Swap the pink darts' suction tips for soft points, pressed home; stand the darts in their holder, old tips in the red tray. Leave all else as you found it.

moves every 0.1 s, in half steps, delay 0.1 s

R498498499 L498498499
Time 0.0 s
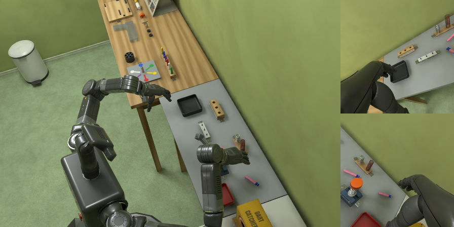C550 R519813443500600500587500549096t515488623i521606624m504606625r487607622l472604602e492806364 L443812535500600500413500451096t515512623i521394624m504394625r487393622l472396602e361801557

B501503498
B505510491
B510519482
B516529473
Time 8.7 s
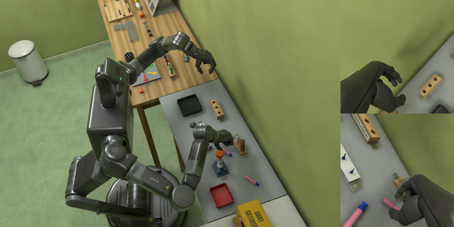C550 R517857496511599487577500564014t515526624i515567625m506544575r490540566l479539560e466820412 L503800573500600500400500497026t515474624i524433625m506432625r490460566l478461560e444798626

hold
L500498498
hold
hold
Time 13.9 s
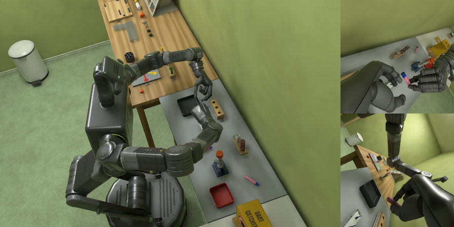C550 R491826525508574566438451562000t515536624i516557625m507544566r490542558l478541553e471763421 L493817545457543420414455522026t515474624i524433625m506432625r490460566l478461560e432821626

R474488507499442480500
R478490507499448484500i501494498l500500501
R482492505499458486500e509490559
R488494503498474492500e504492538
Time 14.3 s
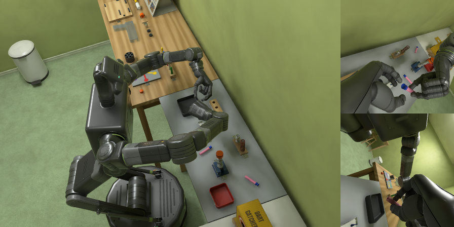C550 R486824527493575566415461535000t516535624i516557626m507544567r490542560l478541554e474761432 L493817545458543420414455522026t515474624i524433625m506432625r490460566l478461560e432821626

Ri500496499m500500501r500499501
hold
hold
hold
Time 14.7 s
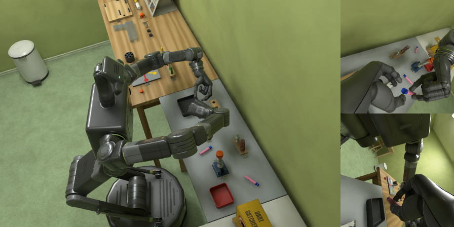C550 R485824527489576565411464528000t516535624i516557626m507544568r490541560l478541554e474760437 L493817545458543420414455522026t515474624i524433625m506432625r490460566l478461560e432821626

R498498498 L489508487496498502500
L481518475492496502500
L480522467492496502500
L483514469
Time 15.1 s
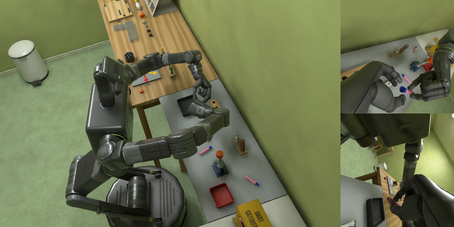C550 R485824527489576565411464528000t516535624i516557626m507544568r490541561l478541554e474760437 L491819542458540418414455522026t515474624i524433625m506432625r490460566l478461560e430822627

L489506479
L495502490
hold
Lt500498500i500502500m500503500
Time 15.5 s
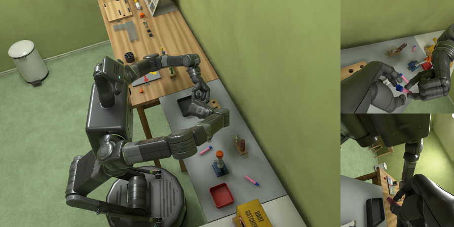C550 R485824527489576565411464528000t516535624i516557626m507544568r490541561l478541554e474760437 L490821539459539417414455522026t515474624i524433625m506432625r490460566l478461560e429824626

Lt500496500i500505500m500505500
Lt500496500m500505500
Lt500496500i500505500m500505500
Lt500497500i500505500m500505500
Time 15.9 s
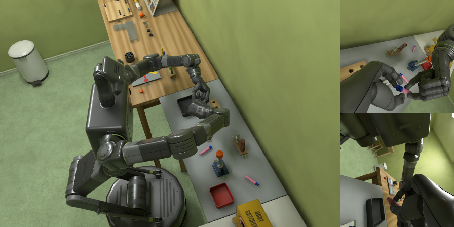C550 R485824527489576565411464528000t516535624i516557626m507544568r490541561l478541554e474760437 L490821539459539417414455522018t515470624i524437625m506437626r490460566l478461560e429824626

Lt500497500i500505500m500505500
Lt500497500i500505500m500506500
Lt499497500i500505500m500506500
Lt499496501i500505500m500506500
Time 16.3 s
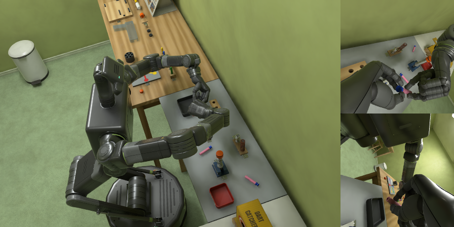C550 R485824527489576565411464528001t516535624i516558626m507544568r490541561l478541554e474760437 L490821539459539417414455522009t516467624i524442626m506443626r490460566l478461560e429824626

Lt500498500i499501500m500501499
Lt501493498i499502499m500502498r500500499l501500499
Lt501489496i499504498m500504497r500500497l501500497
Lt501489496i499506497m500505497
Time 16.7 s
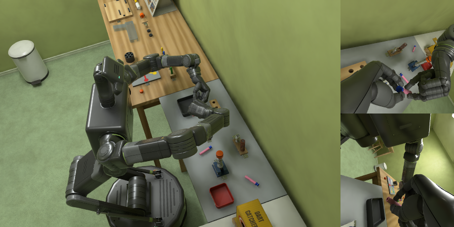C550 R485824527489576565411464528001t515535624i516558626m507544568r490541561l478541554e474760437 L490821539459539417414455522007t515466625i524443626m506445626r490460565l479461559e429824626

Lt501488496i499508497m500507497r500500497
Lr500500497l501500497
hold
Li498507498r500500497
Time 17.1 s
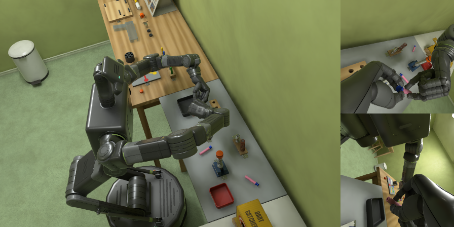C550 R485824527489576565411464528001t515535624i516558626m507544568r490541561l478541554e474760437 L490821539459539417414455522005t516465624i525444625m507445625r490460561l479461556e429824626

Lr500500497l500500498
Rt500503499i500497499
Rt499500500i500499500 Lr500499498l500500498
Rt500499500i500501500
Rt500498500i500502500
Rt501498500i500502500 Lr499499499l500499499
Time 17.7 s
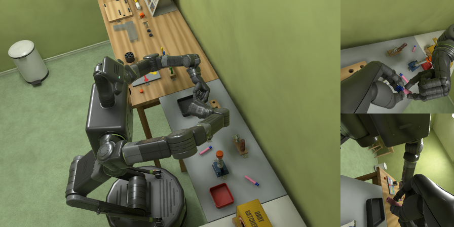C550 R485824527489576565411464528003t515534625i516559626m507544568r490541561l478541554e474760437 L490821539459539417414455522005t515465624i524444626m507446625r490459558l479461553e429824626

Rt501497500i500503500
Rt500493500i499508499m500500502r500500502l500500502
Rt499495500i499507499m500499503 Lr500499499l500499499
Ri499505499m500499504r500500503
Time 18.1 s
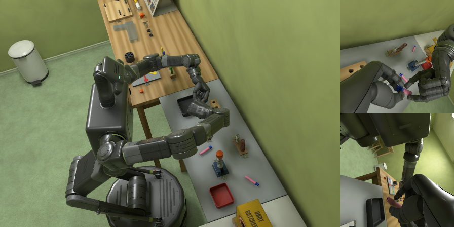C550 R485824527489576565411464528010t515529625i515564626m507544569r490541562l478540555e474760437 L490821539459539417414455522005t515465624i524444626m507446625r490459557l478460552e429824626

Rt500499500i500501500m500499503l500500502
R500488490r500500502
R505470476500502502500m499500502r500500502
R521468475495510512500l501500501
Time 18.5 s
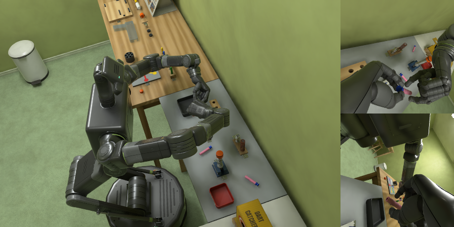C550 R486823527489576565411463528013t515527624i515567626m507543573r490541564l478540558e474760436 L490821539459539417414455522005t515465624i524444626m507445625r490458556l478459551e429824626

R540482492491522528500
R555506517484532539500r500499501l501499501 L504500506510500496500
R561516531482536545500 L515504523525500487500
R558522537482538545500 L526506539539500480500
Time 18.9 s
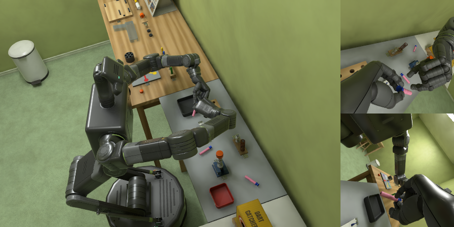C550 R494821526484578561425451544013t515527624i515567626m506543574r490540566l479540559e475761437 L490821540459542419413455520005t515465624i524444626m507446625r490458556l478459551e430824626

R554524539484540545500l500499501 L530508546549500474500
R550526541484540543500 L532510548553500473500t502488497m499505498r500499499l500499500
R548528542482538543500 L532512548555502473500
R546530544482538543500 L532512548555502473500
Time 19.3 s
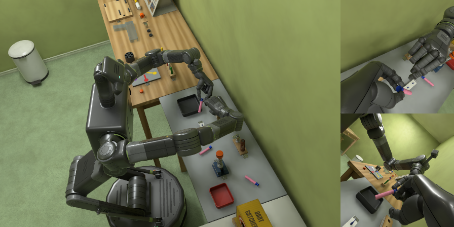C550 R504826534475579557456439566013t515527624i515567626m506543574r490540566l478539560e478769445 L497825549469571437406466508005t516465624i524444626m506445625r490457556l478458551e433818627

R544532546482538545500 L532512548555502473500
R540532546484540545500e504544534 L532514546556500471500t502492498i498506498m500504499
R534532544482540543500e505540530 L532514544554500471500
R530530544482540543500e503536528 L530516544553502473500t502491497
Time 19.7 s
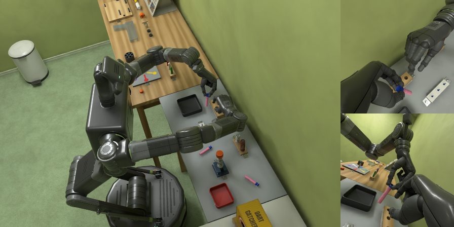C550 R512832543465576555494440580013t515527624i515567626m506543574r490540566l478539560e480778453 L504829560484594468402483499006t516466625i524444626m506446626r490457556l478458551e437813627

R528530543482538543500e501538528 L528520541551502474500t501491497m500503498
R524532545484538545500e499538526 L522528533541500480500
R522532543484538545500e497536524 L513536519525500487500
R514530539482538545500e497526518 L504532506
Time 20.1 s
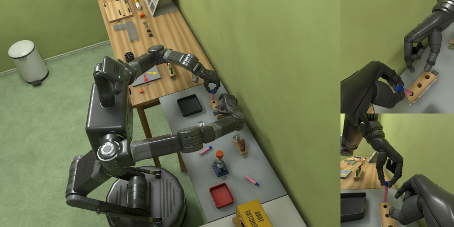C550 R518839552457571555531454583013t515527624i515567626m506543574r490540566l478539560e480785459 L510834569498600498400498497006t516466624i524444626m506446626r490457556l478458551e438811626

R508526536482540543500e498516510
R496524532482540543500e502508504
R489522529482538543500e500498502
R485518523484534541500e500494504
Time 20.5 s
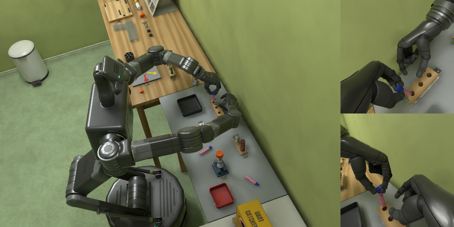C550 R519844560451564559562478575013t515527624i515567626m506543574r490540566l478539560e480789461 L510837570500600500400500497006t516466624i524444626m506446625r490457556l478458551e437812627

R483514519486530535500e500490504
R487508511491522524500e498488504
R492504506495512512500e500496504
Re500500504
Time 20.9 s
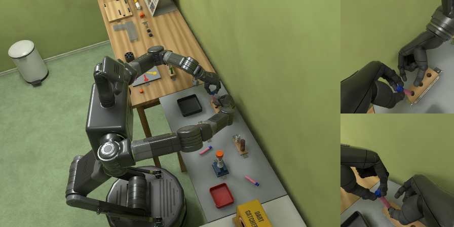C550 R516847563449559563577499564013t515527624i515567626m506543574r490540566l478539560e480787461 L510837570500600500400500497006t516466624i524444626m506446625r490457556l478458551e437813627

hold
hold
hold
Lt500491497m500502499r500500501
R496496498
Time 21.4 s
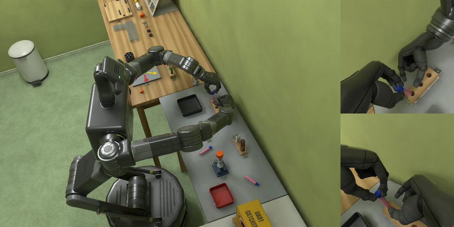C550 R516847564449558563578500563013t515527624i515567626m506543574r490540566l478539560e480787461 L510837570500600500400500497006t516466624i524444626m506446625r490457556l478458551e437813627

hold
hold
hold
L498500498
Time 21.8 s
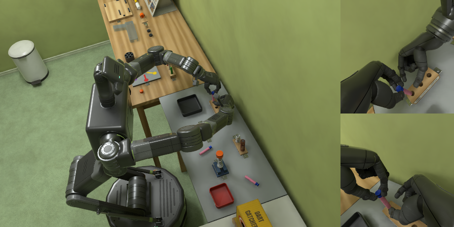C550 R516847564449559563578499563013t515527624i515567626m506543574r490540566l478539560e480787461 L510837570500600500400500497006t515465624i524444626m506445626r490457556l478458551e437813627

L500502498498500500500
L500504498496500502500
L500504500496500502500
L500504498496500502500
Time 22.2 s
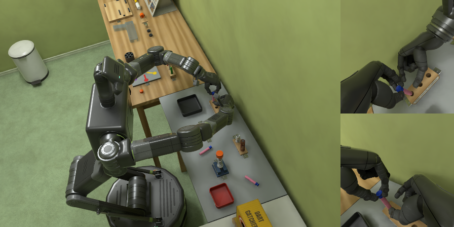C550 R516847564449559563577499563013t515527624i515567626m506543574r490540566l478539560e480787461 L511838570499600499400499497006t515465624i524444626m506445626r490457557l478458551e437813627

hold
L498500498
L498502498
L498506498
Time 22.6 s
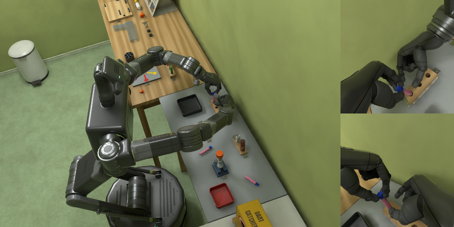C550 R516847564449559563577499563013t515527624i515567626m506543574r490540566l478539560e480787461 L511839570498600497400498497006t515465624i524444626m506445626r490457557l478458551e437813627

L498510498
L498510498
L498508500
L498508498
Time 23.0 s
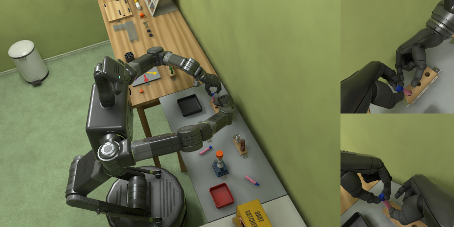C550 R516847564449559563577499563013t515527624i515567626m506543574r490540566l478539560e480787461 L511841570498600497400498497006t515465624i524444626m506445626r490457557l478458551e436814627

L498508498
L498510498
L498510498
hold
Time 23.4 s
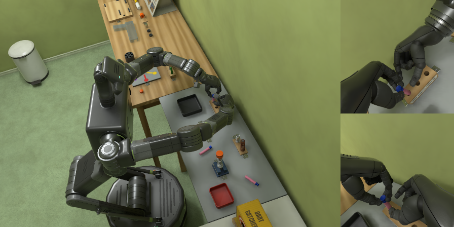C550 R516847564449559563577499563013t515527624i515567626m506543574r490540566l478539560e480787461 L511843570498600497400498497006t515465624i524444626m506445626r490457557l478458551e436815627

L498502498
hold
hold
hold
R490506506
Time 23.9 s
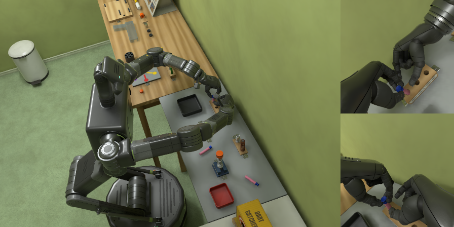C550 R516847564449559563577499563013t515527624i515567626m506543574r490540566l478539560e480787461 L511844570498600497400498497006t515465624i524444626m506445626r490457557l478458551e435815627

R483514513498500500500e500518510
R479518517e498522508
R483514515
R485514513
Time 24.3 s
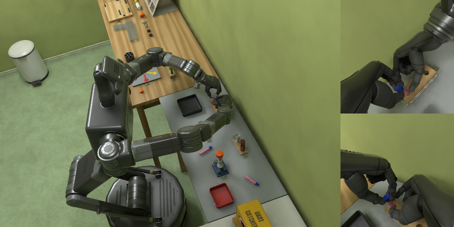C550 R513850566449559562577500563013t515527624i515567626m506543574r490540566l478539560e480789462 L511844570498600497400498497006t515465624i524444626m506445626r490457557l478458551e435815627

R485512511
hold
R494500502
hold
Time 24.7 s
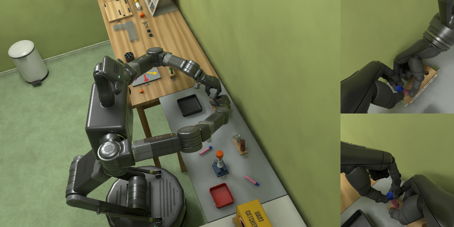C550 R512852568449559562578500563013t515527624i515567626m506543574r490540566l478539560e479791463 L511844570498600497400498497006t515465624i524444626m506445626r490457557l478458551e435815627

Rt500503500i500496500
Rt500505500i500494500
Rt500505500i500494500
Rt500505500i501494500
Rt500505500i501494500
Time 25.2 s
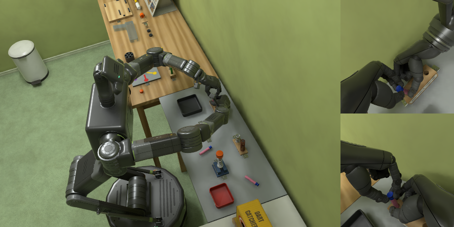C550 R511852568449559562577500563006t515531625i515562626m506543574r490540566l478539560e479791463 L511844570498600497400498497006t515465624i524444626m506445626r490457557l478458551e435815627

Rt500505500i501494500
Rt500505500i500499499
Rt500508497i501490496m500500499r500500499l501500499
Rt502516494i503482493m501500497r500500497l501500497
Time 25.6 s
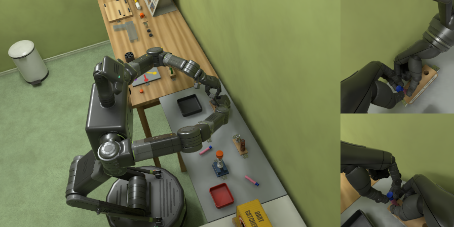C550 R511852568449559562578500563002t515535625i516559627m506543574r490540566l478539560e479791463 L511844570498600497400498497006t515465624i524444626m506445626r490457557l478458551e435815627

Rt502522490i504475489
Ri504476490m500500497r500500497
Rm500500497r500500497l501501497
Rm500500497
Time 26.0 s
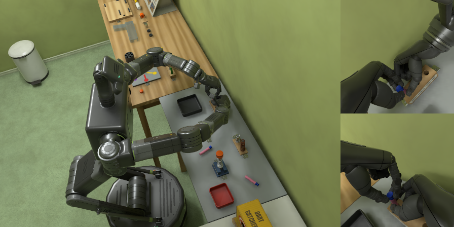C550 R511852568449559562578500563000t515537624i518558626m507543571r490540563l479539557e479791463 L511844570498600497400498497006t516465624i524444626m506446625r490457557l478458551e435815627

Rm500500497r500500497
Rm500500497r500500497l500500498
hold
Rt503521492m500500497r500501497l500500498 L498496498t501488496i498509496m500505498
R498500498 L498492498t501484495i498511496m500506498
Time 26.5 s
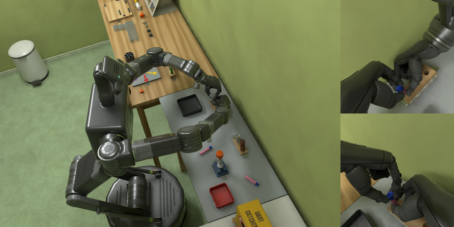C550 R511852568449559562578500563000t515537624i517558626m506543567r490539559l479540553e479791463 L511844570498600497400498497006t516465624i524444626m506446625r490457557l478458551e435815627

R498502498 L498488498
R498504498m500501498r500501499l500501499 L498484498r500500499
R498506498 L498482498m499507497
R498508498 L498482498t502484494i497511495m499507496
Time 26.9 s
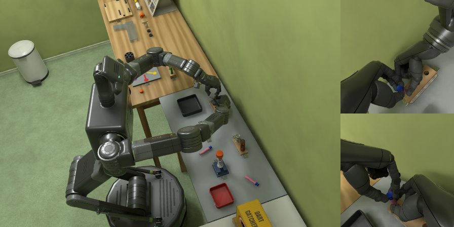C550 R512852568449559563578500563000t516536624i517557626m506544564r490541557l479540552e479791463 L511843570498600497400498497004t516464624i525444626m507445626r490457556l478458551e435815627

R496510498m500501499r499501499l500501499 L500482498t502483494i497512495m499509495
R496510498 L500480498t503482493i496513495
R496508498 L498484498t503480492m500508496
Rr500502499 Li496513494
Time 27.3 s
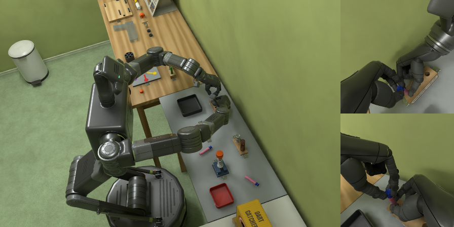C550 R512853568449559563578500563001t517535624i517557625m506545563r490542556l478541551e479792464 L511841570498600497400498497003t516463624i524444626m506447626r490457556l478458551e436814627

Li497514494
Lt501480492
hold
hold
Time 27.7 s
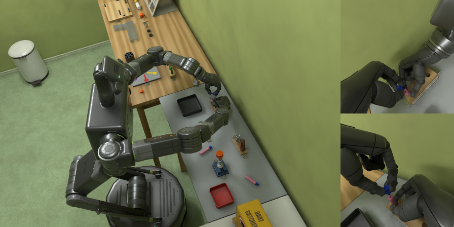C550 R511854568449559562577500563001t516536624i517557626m506545563r490543555l478542551e479793464 L511840570499600497400499497002t517463624i524444626m506447625r490457556l478458551e436814627

hold
Rt501512496i501488496 Lt501483493i497512495m499507496
Rt501500500i500499500 Lt500486495i497511496m499505497
Rt500499500i500501500 Lt500487495i497510496
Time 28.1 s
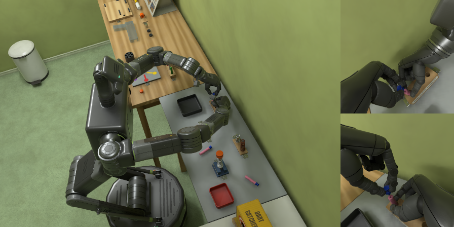C550 R511854568449559562577500563001t516535624i516558626m506545563r490543555l478542551e479793464 L511840570498600497400498497002t516463624i524444626m506447625r490457556l478458551e436814627

Rt500498500i501501500 Lt500488496m500504498
Rt500498500i500501500 Lt501489497i498509497m500503499
Rt500498500i500502500 Lt501490497
Rt500493500i499509499m500498503r500498504l500499503
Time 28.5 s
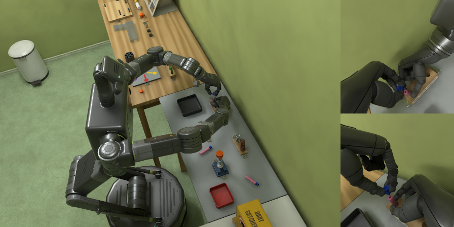C550 R511854568449559562577500563005t515533624i517560626m506545563r490543555l478542551e479793464 L511840570498600497400498497003t516464624i524444626m506447625r490457556l478458551e436814627

Ri499508499m500499503 Lt500492497m501502499
Rm500499508r500498507l501498506 Lt500494498i498507497m501501499
Rr500500504l501499503
Ri499500500m500500506r500500503 Li498506498
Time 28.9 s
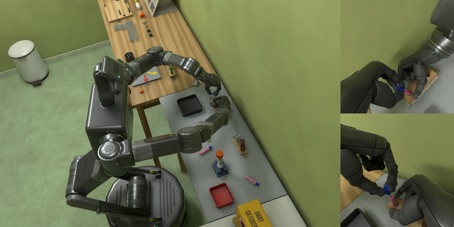C550 R511854568449559562577500563014t515526624i516568625m507544568r490541561l478540555e479793464 L511840570498600497400498497004t515464624i524445625m506447625r490457556l478458551e436814627

Rm500499503r500500502l500500502
Rm500500502r500500502l500500503
Rm500500502r500500502l500500502
R504488490r500500502l500500502
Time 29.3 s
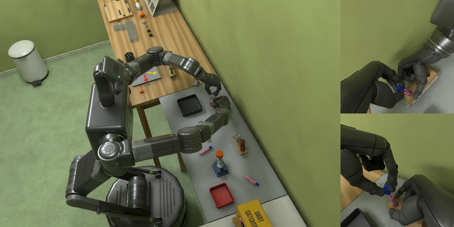C550 R511854568449559562577500563015t515526624i515568625m507543573r490541564l478539558e479793464 L511840570498600497400498497004t515464624i524444626m506446625r490457556l478458551e436814627

R517474473l501500501
R532464456498510504500r500499501 L494490492
R539466442496528508500r500499501 L489474479502502498500
R541470438492544510500e502432456 L478472453502508496500
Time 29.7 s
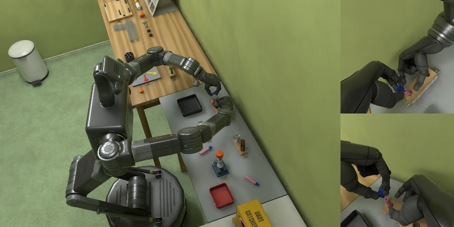C550 R516850563451559564580502560015t515526624i515568625m507543574r490541566l479539559e480790461 L510839569498600497400498497004t515464624i524444626m506446625r490457556l478458551e436814627

R539478436489554511500e496422464 L464488422500514494500
R537482436487558513500 L453510400500516494500t501492497i498507497
R535484432485560513500 L447516389500518492500m500502499
R534480428487560513500e492452464 L447516387500520490500e538528456
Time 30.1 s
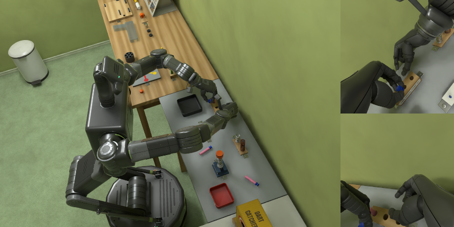C550 R524846551471561574595512528015t515526624i515568625m507543574r490540566l479539559e480776453 L504838554502600498400502505004t515464624i524444626m506446625r490457556l478458551e441816623

R530480423487560513500e492468454 L449514387501524488500
R526480419487560513500e495490442 L454510386501530486500
R524478415487558513500e495502438 L454508384501534484500
R525478409487558513500e495504446 L456506384501538482500
